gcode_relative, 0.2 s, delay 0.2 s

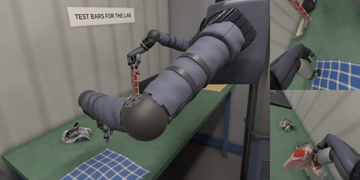R 500 -262 291, 14 4 -99, 96 23 15, 0, tips 12 35 125, 17 48 125, 6 45 63, -10 43 56, -22 42 51. L 491 171 112, 0 1 -100, -13 99 1, 22, tips 15 -21 124, 15 -72 126, 7 -44 74, -10 -40 66, -21 -39 59. Base. Camera 156 809 530, 29 -90 -31, -96 -28 -9

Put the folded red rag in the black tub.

T1 G91 G1 X-2.5 Y-24.2 Z5.7 A0.0 B-0.2 C-6.0 S0.0
T2 G91 G1 X0.0 Y0.0 Z0.0 A0.0 B0.0 C0.0 S21.7
